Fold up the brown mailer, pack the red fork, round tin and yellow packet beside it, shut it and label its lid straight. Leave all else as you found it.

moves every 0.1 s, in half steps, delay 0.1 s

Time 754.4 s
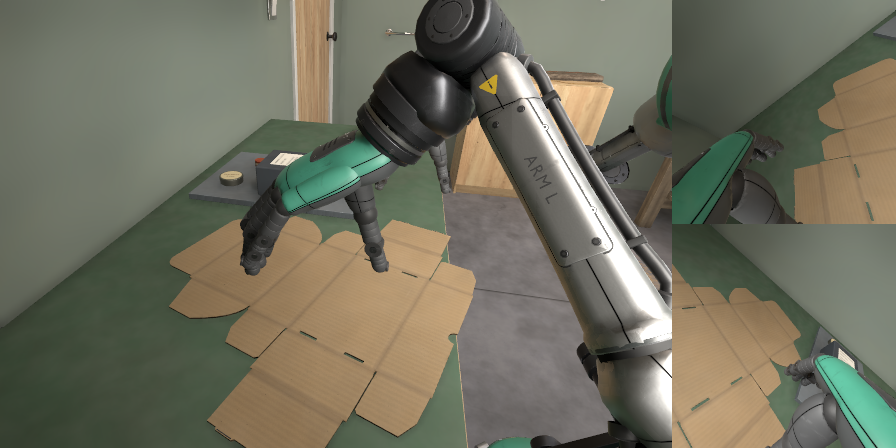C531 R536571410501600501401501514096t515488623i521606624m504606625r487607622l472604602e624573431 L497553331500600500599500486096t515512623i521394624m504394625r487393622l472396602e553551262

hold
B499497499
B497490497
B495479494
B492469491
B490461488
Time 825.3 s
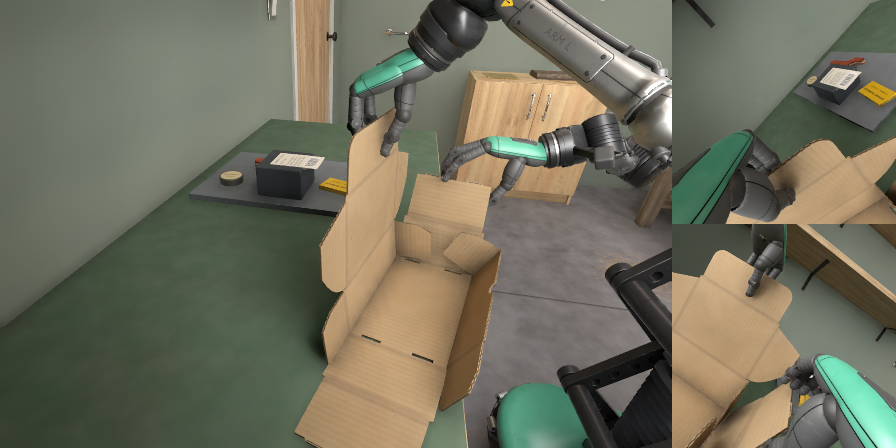C531 R560572408445583504420446526070t517505625i521590626m504591625r487590622l473592608e669573451 L516543385498600501589502454000t512464624i519451624m504451625r487452622l472451609e584526308

Rm501497501 L499510503i500513494
hold
hold
Lt503475490i502516493l499501500
R496502502497500499500t500500499m501496500
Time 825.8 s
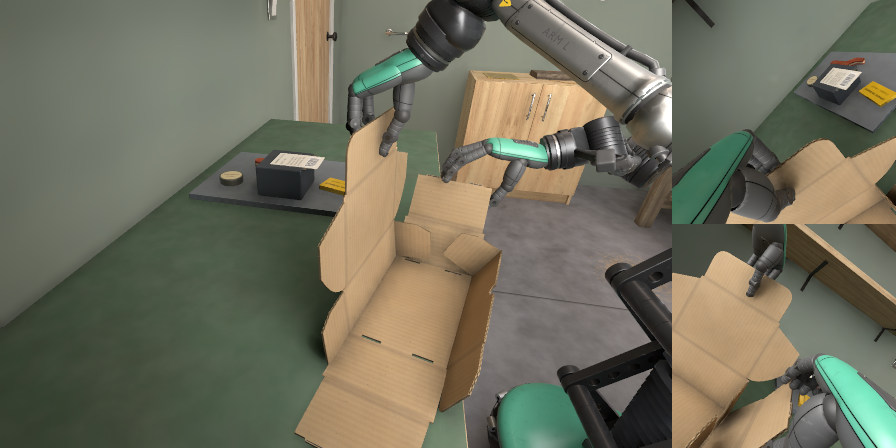C531 R561573408444583505421445526071t515505625i521590626m504591626r487590622l473592608e670573451 L516543386498600501589502454000t512463624i517451624m504451625r487451622l472451609e584526308

R495500507495500498500 Li501514493
R495494512490502498500 L501510502499500498500i499511494
R491490514488504499500t501500500e494498505 Lt503474489i499510495
R489486506491506500500
R487484493495508498500m499501500 Li499512494
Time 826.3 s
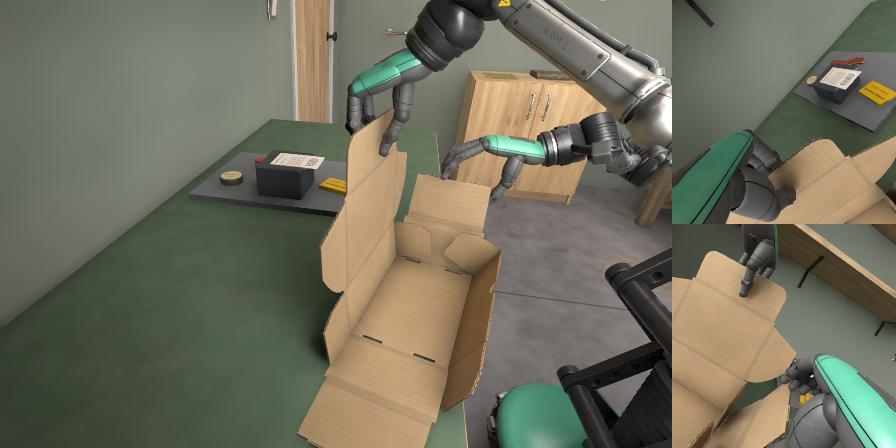C531 R560572409444583501421447531070t514504624i521590626m505587625r487590622l473592608e670573452 L516543385499600501589502453000t513463624i520451625m504451625r487452622l471451609e584526308

R485486481498510496500m499502500 Li498511495l502501500
R484486474501512497500t502501501
R486488469503516496500 Lt503475490i500513494r501506497
R486490469506518495500t502502501m500501500e452508446 Li498511495l499500500
R488492472507518496500e448502462 Li496508496
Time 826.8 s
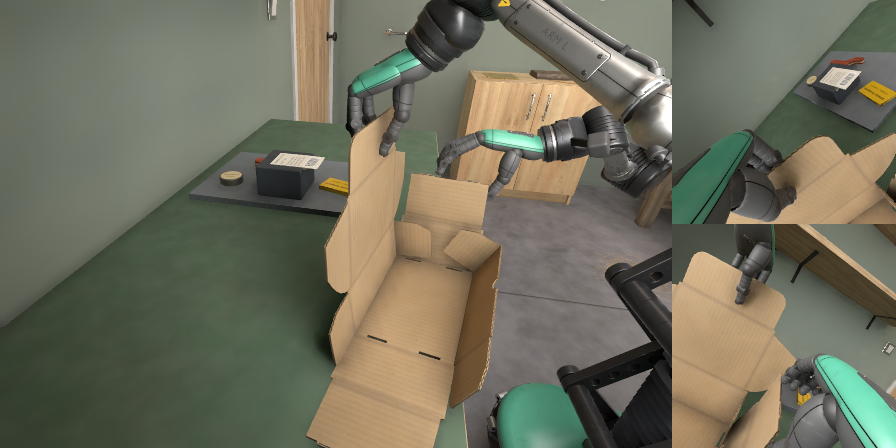C531 R556568405446584505424449539071t515503624i521590626m504589625r487590622l473592608e662576442 L516543385499600501589502454000t514463624i524451625m504451625r487452622l473452609e584526308

R489494479505516497500e456498476 Li495507497
R494498488504510498500e469498484 Li497510496m501508495
R497498495e486498494
Rt501501500 Lt504475490i498512495m501509495
Rt501501500
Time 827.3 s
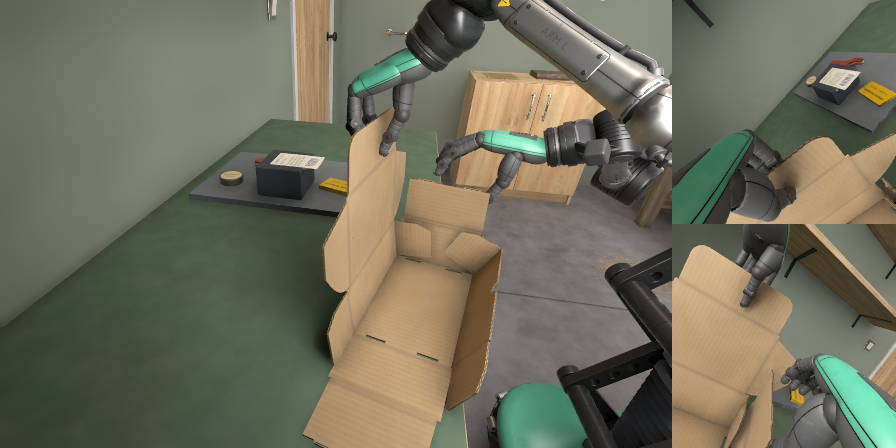C531 R554567400449585515427449545070t515505625i521590626m504589625r487590622l473592608e653576436 L516543386499600501588502453000t514463624i522450625m504451625r486452622l471451609e584526309

hold
R502510499502502499500e497498506
R504528500508506498500e497496511
R512546496514508497500e504500507 L504510498500500500500
R522558491519508497500t501499500 L507510496501500502500
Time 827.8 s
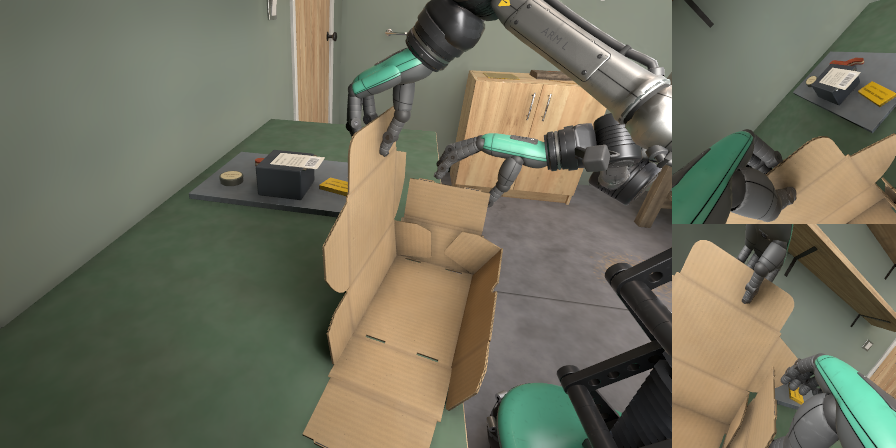C531 R555569400450585518428448545069t515506625i521590626m504589625r487590622l473592608e652576437 L516543386499600501588502453000t514463624i523451625m502451624r486452622l471451609e584526309

R536558479520508499500e512504498 L514508493503500505500t505474489i497511495r502507497l502501499
R549546468518506500500e511502494 L519508490504502507500
R548534459518504500500 L524510490505502509500
R536524452515502499500t499499500 L528510488506502511500l499500500
R517514450512500498500 L531512486506502512500
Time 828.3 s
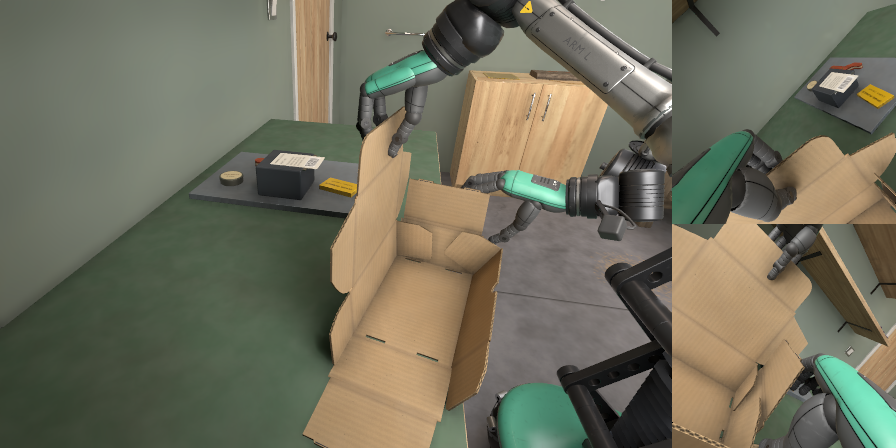C531 R564581396452581533430442541069t516505625i521590625m504589625r487590622l473592608e655576435 L519543384494600504588507452000t514463624i523451625m502452624r486453622l473452609e586530303

R498506458511500499500i500499500 L531514486506502512500r503506496l501500500
R491502473 L528514488504502512500
R493500486 L522514491504502507500
L518514495503502505500i497513494
L514512497
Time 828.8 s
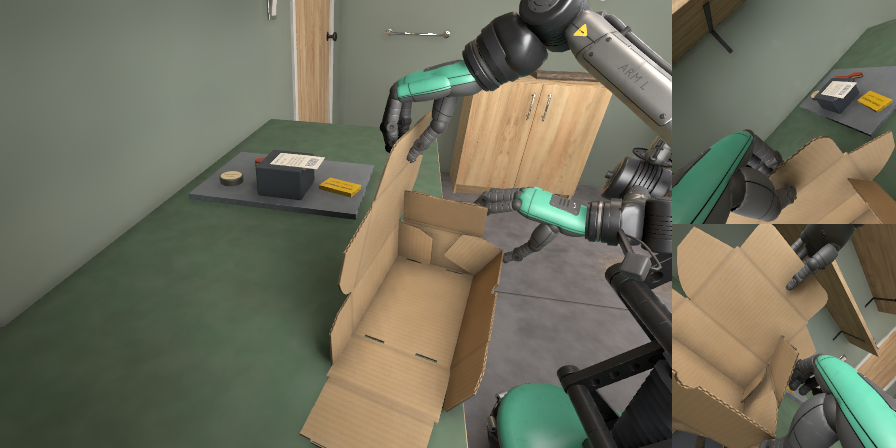C531 R567584386453578541430438537070t515504625i519589625m504589625r487590622l473592608e653577428 L526543381482598509585520451000t514463624i523450625m502451624r488452621l473452609e591535293

R499500498i503500500 L511512499500502500500
Ri503501500
Ri504501500 Lm503509495r501505497
Ri504501500
Ri504501500
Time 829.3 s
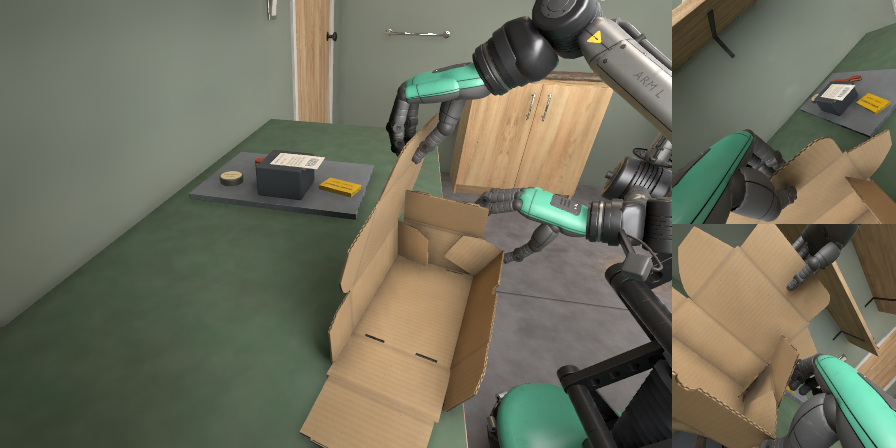C531 R567584386453578541430438537070t515504625i519588625m504589625r487590622l473592608e653577427 L527543380480597511584523450000t515463624i524450625m504451624r488453621l473452609e592536292

Ri505501500 Lt504475490m497508496r500504497
hold
hold
Ri504501500 Lt505475489i495514493m501509494
hold
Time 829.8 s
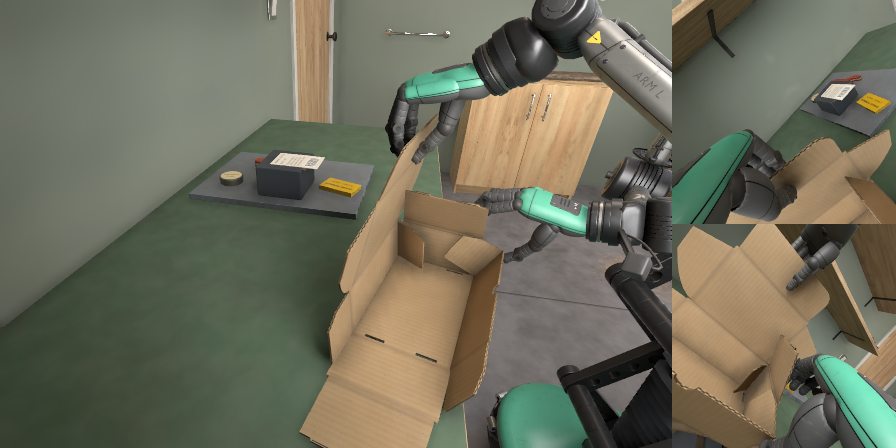C531 R567584386453578541430438537070t515504625i521589625m504589625r487590622l473592608e653577427 L527543380480597511584523450000t515463624i524450625m503451625r487453620l473452609e592536292

Ri504502501
hold
Ri503502500
R496500497502496499500
R495500494503492501500 L497510504498500496500t506474489i494515493m503509495
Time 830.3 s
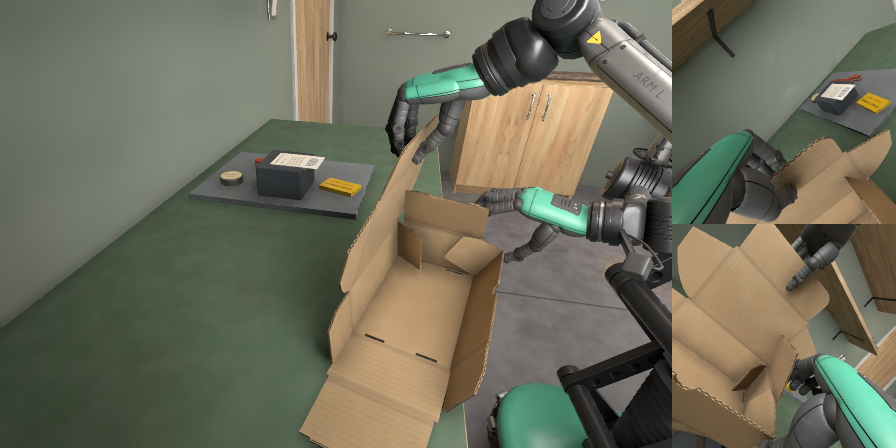C531 R567584386453578541430438537070t515504625i521589626m504589625r487590622l473592608e653577427 L527543380480597511584523450000t515463624i525450625m502452624r487453620l473452609e592536292

R493498490504486503500 L492508506496500493500
R486496491505480504500 L490506507496500493500
R482496491504476503500i503503500 L492506506497500495500m500509495
R475498495503474496500
R470500500502474490500i502503500
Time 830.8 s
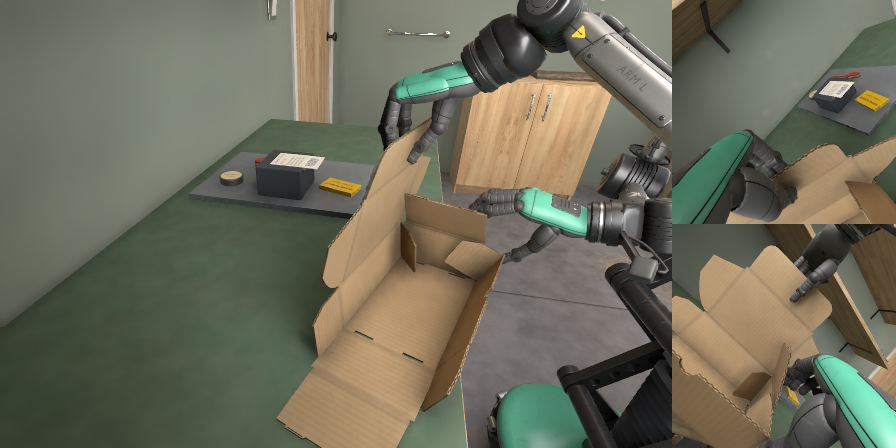C531 R565583384446575538428436526070t515504625i522588626m504589625r487590622l473592608e653576432 L525543381483598509584519450000t515464624i523452625m505451624r487451621l473452609e590535294

R469506501502474483500i500501500r500499500l500498501e483492532 L503506501i496512494r502506497
R471508501502476478500t501505500i499497500m500498500r500495500l500494501e480492526 L506506499501498502500
R475508500501478477500t501510500i499494500m500497500r500499500l500496501 L509506500502498504500
R481508499500478478500i499494500r500496500l500497500 L512506498502498504500i494512494m500508496r501506497
R486508498501482481500i500495500m500497500r500495500l499499499 L512506496502498504500
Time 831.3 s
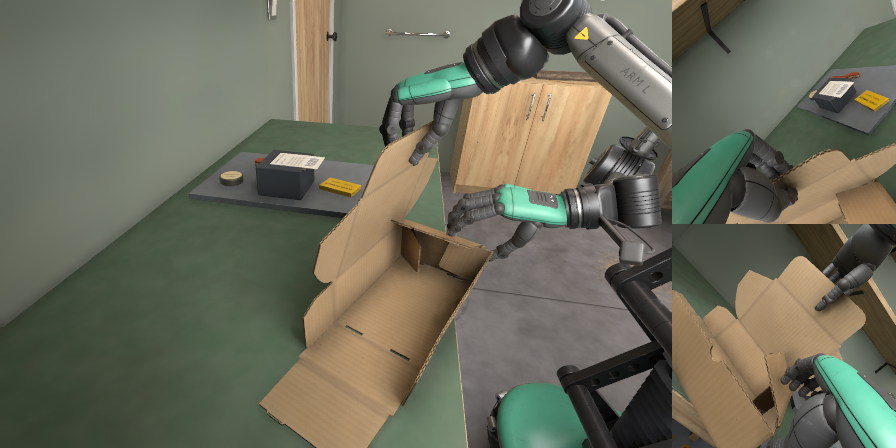C531 R558585384451583528416447509066t514507625i521588625m504588625r487587622l473585610e649575438 L526544381482598510584520450000t515465625i526454624m505451624r488450621l473451609e591535293

R490506498500486487500t502504500r500494500l499499498 L512506496504500503500t507472488i496511494l502502499
R493504499500492491500t502503500i501498500 Lt508472489i500508497m501509495
Rt502502500i501499500l499501498 L503504501501498502500
Rt502502500i501500500
Rt503501500
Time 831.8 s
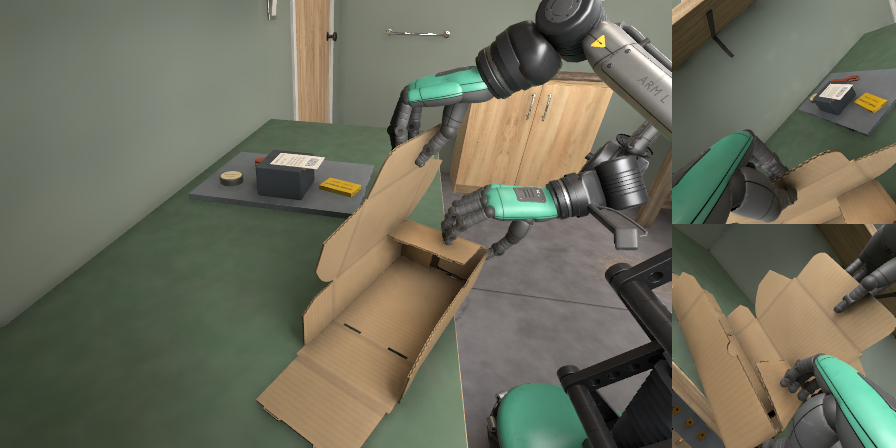C531 R557586383458588524410457500063t512507624i520585625m504585625r487581622l473582609e647574440 L528544380480597511583523450000t515464625i519452625m506451625r487450621l474450609e592537291

hold
hold
hold
Rt502501501m500501500
hold
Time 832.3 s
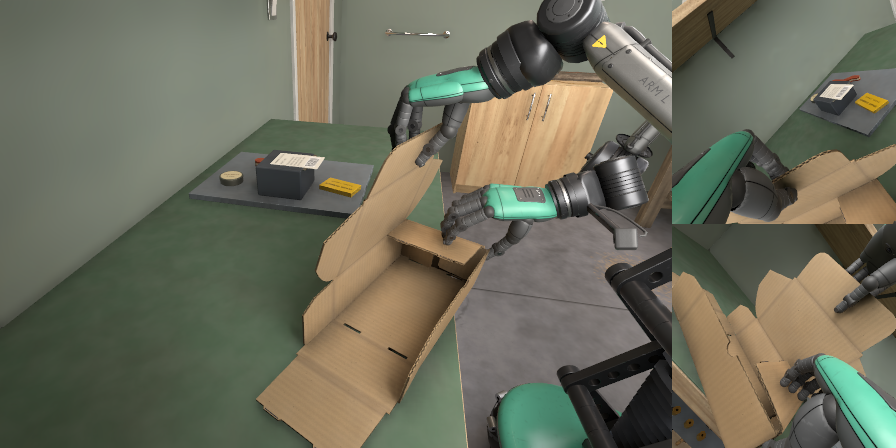C531 R556586383458588524410457500064t513506624i521585625m504585625r487581622l472583609e647574440 L528544380479597511583524450000t515464625i519452625m507451625r487450621l474450609e592537291

R500502500500502500500i500501500 L499506503500502500500t508472488l501502499
R506502499499504498500 L498506501500506500500
R510504497500508496500 L500506500501510497500
R511502492499514494500t502501500 L500506500501510497500
R506504486498518492500 L500508500500510500500
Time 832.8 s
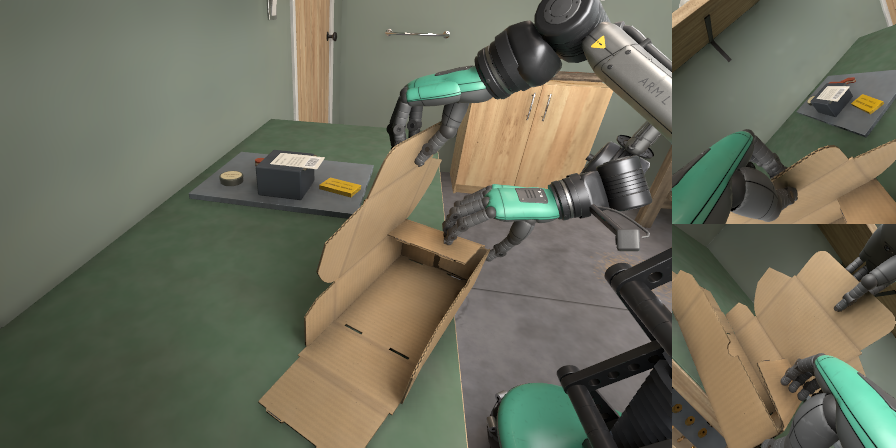C531 R558586383459588525409458502066t513506625i520588625m504586625r487581622l472583609e648574438 L528544380480597513581524446000t515464625i519452625m507451625r488451621l474451609e593536290

R497504481499522494500t501499500i501501501m500503500r500509500l500504500 L501508502500512500500i500510495l499499500
R489504483501520493500t500498500m500504500l500509499 L501508502500510500500
R482504487499512494500i501501500m500503500
R476504497499504494500
R476504506i501500500
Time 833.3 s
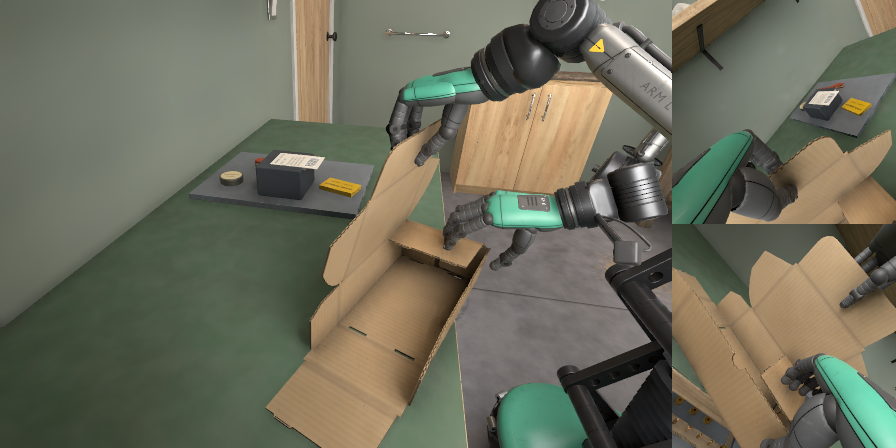C531 R557587379469590530409463517069t515505625i520590626m504589625r487589622l472591608e644575427 L528544380481597515576524439000t516463624i519450625m507451625r488452620l473451609e593536289

R480504508500496496500i501500500
R483502507 Lm498510494r501504498
R488502506498496496500
R495502503499498498500t501501500
hold
